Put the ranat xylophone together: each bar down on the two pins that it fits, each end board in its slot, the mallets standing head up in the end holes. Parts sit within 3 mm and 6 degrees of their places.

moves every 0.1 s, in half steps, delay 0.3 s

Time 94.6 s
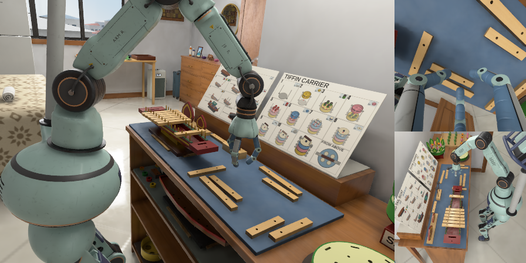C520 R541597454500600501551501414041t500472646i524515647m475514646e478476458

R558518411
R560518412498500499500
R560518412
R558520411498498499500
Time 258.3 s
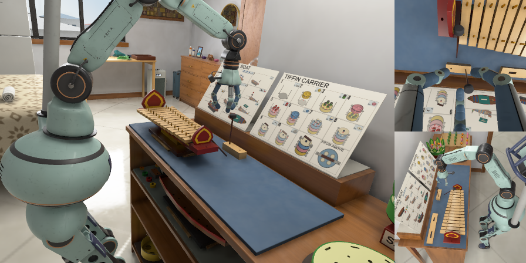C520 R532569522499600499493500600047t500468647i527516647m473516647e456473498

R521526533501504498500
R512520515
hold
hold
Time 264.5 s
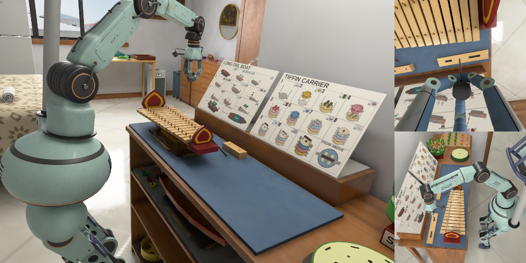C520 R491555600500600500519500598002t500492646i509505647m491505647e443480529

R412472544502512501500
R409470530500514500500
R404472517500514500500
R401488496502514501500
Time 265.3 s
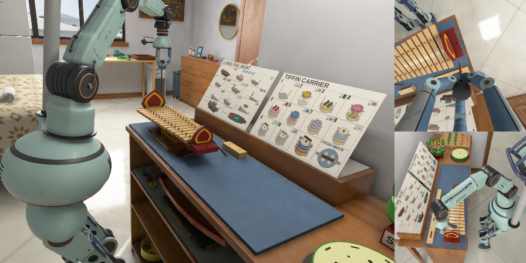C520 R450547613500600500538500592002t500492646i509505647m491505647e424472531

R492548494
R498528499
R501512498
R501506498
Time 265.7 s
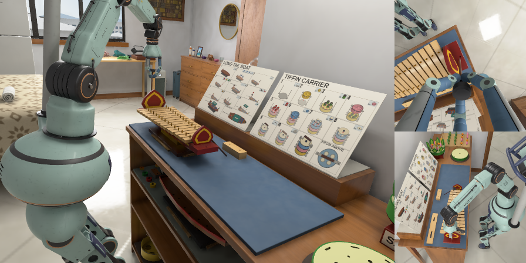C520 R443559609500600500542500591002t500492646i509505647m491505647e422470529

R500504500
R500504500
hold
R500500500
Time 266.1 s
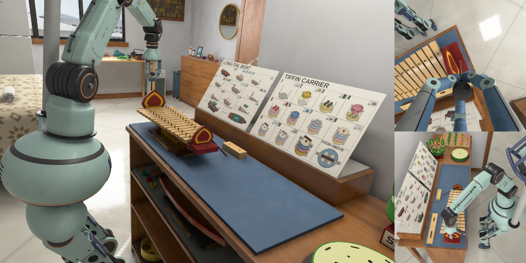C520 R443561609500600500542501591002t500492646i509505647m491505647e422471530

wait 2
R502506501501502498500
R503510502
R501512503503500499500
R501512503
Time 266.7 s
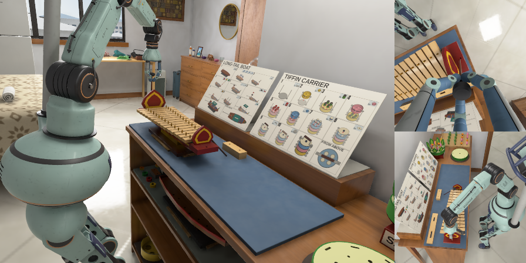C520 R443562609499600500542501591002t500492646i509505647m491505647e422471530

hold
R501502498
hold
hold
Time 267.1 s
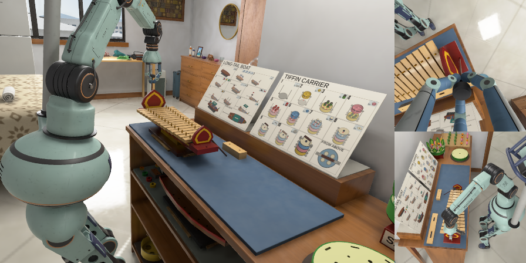C520 R443564610500600501542499591002t500492646i509505647m491505647e422471530

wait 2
R498500499t500503498i491497495m509497495
R498504499
R500508500
R500510500
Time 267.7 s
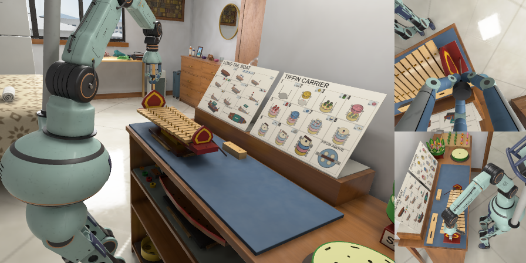C520 R443564609500600501542499591002t500492646i509505647m491505647e422471530

R500510500
R500510500
R500508500
R500504500
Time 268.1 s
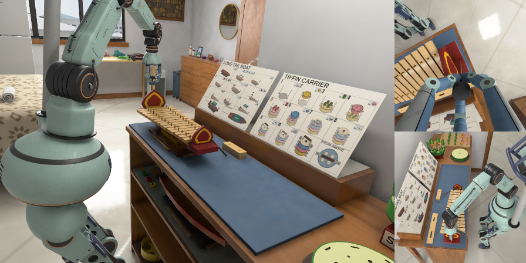C520 R443566609500600501542499591003t500492646i508505646m491505646e422471530

hold
hold
R500504500503500499500
R500506500
R501508498504500498500
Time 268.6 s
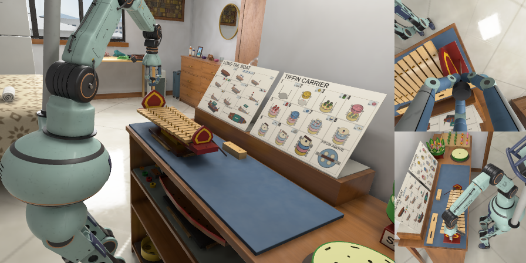C520 R443567609500600501542499591003t500492646i508505646m491505646e422472531

R501508498506500499500
R500506500506500499500
R498506499
R498506499503500499500
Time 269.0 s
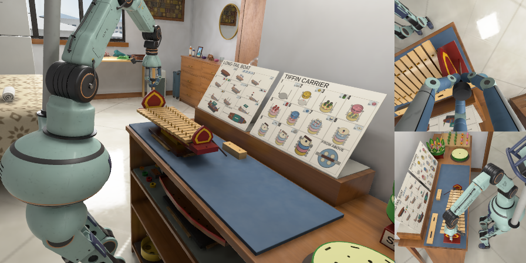C520 R443569609501600504542495591002t500492646i508505646m491505646e422471530

R500506500
R500506500
R500506500
hold
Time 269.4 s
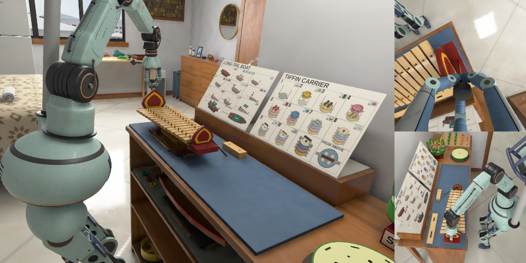C520 R443570609502600507542493590002t500492646i508505646m491505646e422471529

hold
R500500500
hold
Rt500503499i493497497m507498497
Rt500501500i498499499m502499499
Rt500499500i501501500m499501500
Rt500497500i503502500m497502500
Rt500495500i504503500m496502500
Rt500482500i515509499m485509499
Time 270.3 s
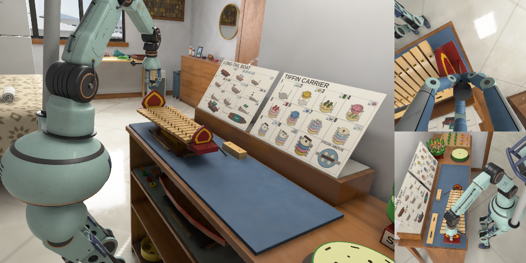C520 R443571609502600507542493590004t500492646i509505647m490506647e422471530

Rt500482500i514508500m486508500
hold
hold
hold
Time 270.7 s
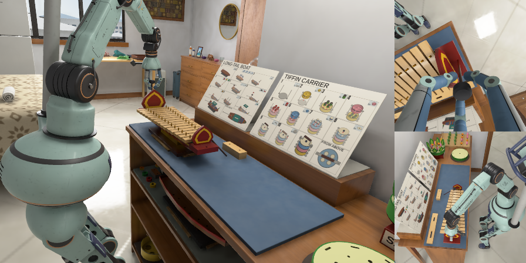C520 R443571609502600507542493590030t500477647i520512646m480512646e422471530

hold
hold
R498492496
R497482493
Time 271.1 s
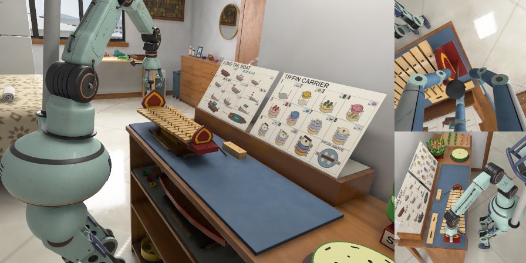C520 R443571609502600507542493590042t500471646i525514647m475515647e422471530

R497468493
R499454497
R501444498
R506442495
R526452472505496506500
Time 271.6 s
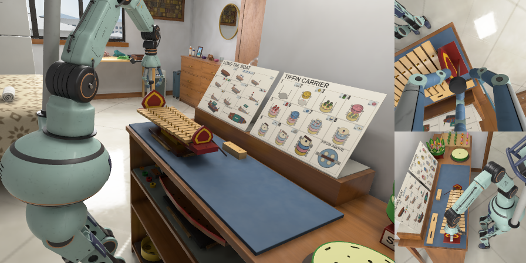C520 R443566608502600507542493590042t500471646i525514647m475515647e421468526

R547470445508492513500
R560488429512490515500
R565504426513490516500
R565514426513490516500
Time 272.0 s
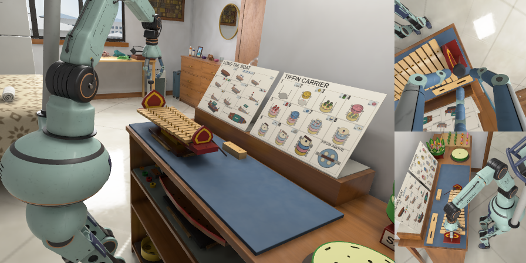C520 R446555604498600509541492591042t500471646i525514647m475515647e422464518

R567518427513490513500
R565520426513490513500
R564522427513492513500
R564524427513492513500
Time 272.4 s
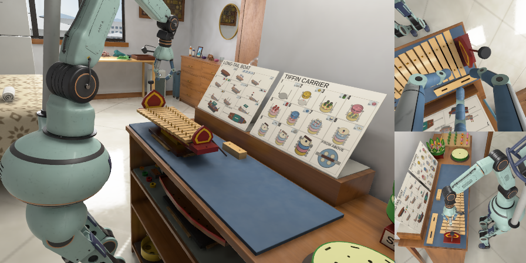C520 R460556588485597519535487593042t500471646i525514647m475515647e427461508

R564524427514490515500
R564524427515490513500
R562524426514490512500
R561524428514492512500
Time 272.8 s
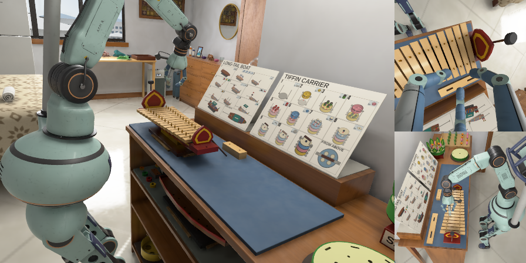C520 R474561572473592528530481593042t500471646i525514647m475515647e435462503

R564526427515492513500
R564526427515492513500
R564524427515492513500
R564524427517492511500
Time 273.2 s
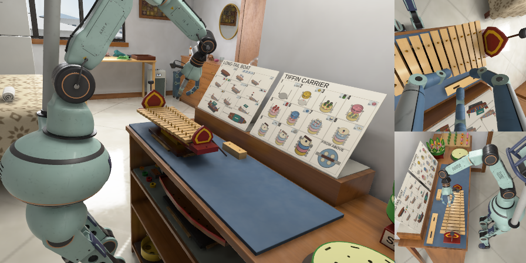C520 R488566557462585536526473592042t500471646i525514647m475515647e447467500

R561526428515492510500
R561526428514492512500
R561524428517492511500
R562526426518494512500
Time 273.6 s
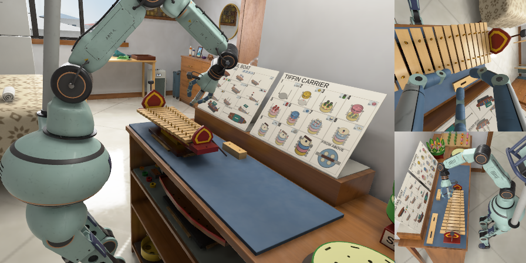C520 R502570541452576544524463590042t500471646i525514647m475515647e463478495

R561526428518494512500
R563530429517494511500
R562534431517494511500
R555546436517494511500
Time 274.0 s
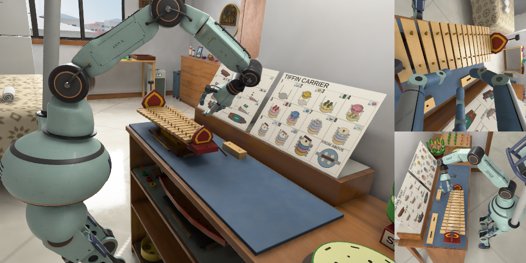C520 R515575525443565550523454586042t500471646i525514647m475515647e478493487

R548558443516496508500
R534570460511498505500
R519576476507500504500
R507562493
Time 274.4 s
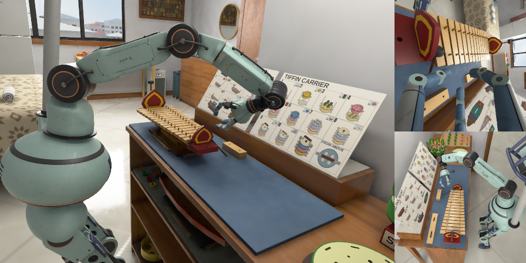C520 R528584510435554555523445581042t500471646i525514647m475515647e490518478

R499548502500500500500
R494534505
R493526507
R497514505
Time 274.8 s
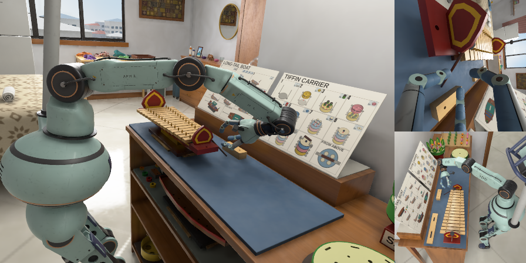C520 R532598506434549556524443578042t500471646i525514647m475515647e493534475

hold
hold
hold
hold
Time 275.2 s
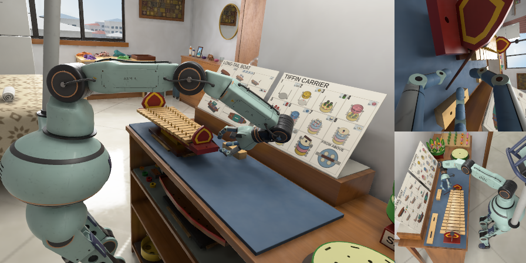C520 R531602507434549556524443578042t500471646i525514647m475515647e493535476

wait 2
R494504505t500504500i495497500m504497500
R488510511
R485512512t500504500m504497500
R485510512501502498500t500504500i496498500m504498500
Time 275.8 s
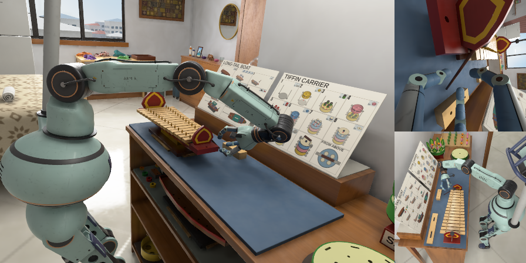C520 R530603507434550556524443578041t500472646i524514647m475514647e493534476

R488510511t500502500i496498499m504498499
R488508511t500505498i492496497m507496497
R493506507t500501500i498499499m502499499
Rt500504499i495497498m505498498
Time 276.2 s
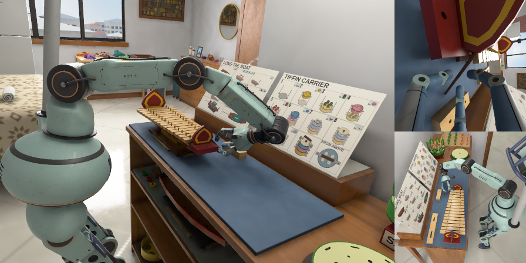C520 R527605510435550557524442578029t500477646i519511647m480511647e493531477

Rt500499501i501500501m499501501
Rt500503499i497498499m504498499
Rt500503501i500500502m501500502
hold
Rt500499501i501501501m498501501
Rt500503499i494497498m505497498
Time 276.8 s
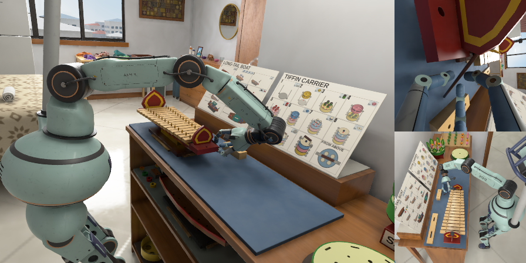C520 R526606511435550557524442578019t500480645i514508645m485509645e493530478

Rt500501500i501500500m500499500
Ri501500501m500500501
hold
hold
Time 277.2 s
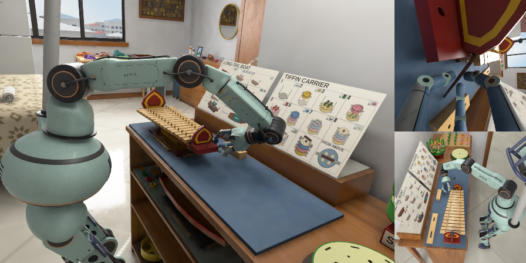C520 R526606511435550557524442578014t500484646i512507646m487507645e493530478

hold
Rt500502500i497498499m503498499
Rt500505498i492496496m507496496
Rt500501500i497499499m502498499
Rt500504499i495497498m505497498
Rt500504498i496497498
Rm504498498
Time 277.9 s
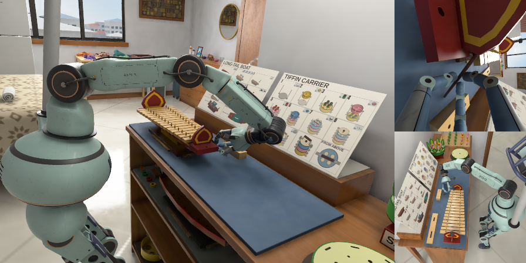C520 R526606511435550557524442578009t500486646i510506645m490506644e493530478

Rt500504498i496497498m503498499
hold
hold
hold
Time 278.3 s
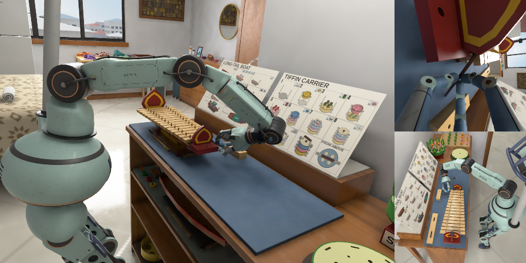C520 R526606511435550557524442578004t500488645i507505644m492505644e493530478

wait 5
Rt500501500i499499499
Rt500497501i503501501m497501501
Rt500493502i508504502m492504502
Rt500492502i510505503m491505502
Ri508504502
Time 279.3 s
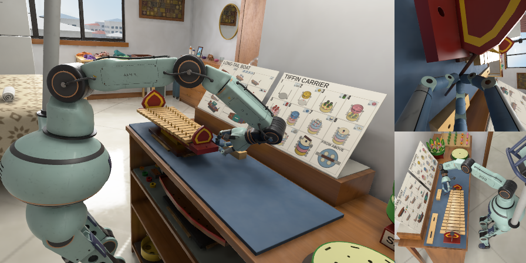C520 R526606511435550557524442578003t500489645i507505644m493505644e493530478

Ri504502501
hold
hold
hold
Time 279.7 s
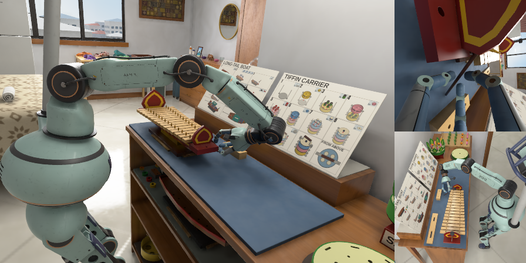C520 R526606511435550557524442578022t500481647i516510647m484510646e493530478

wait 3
R499502502502498501500
hold
R496504502503498502500
hold
R496502502503498502500
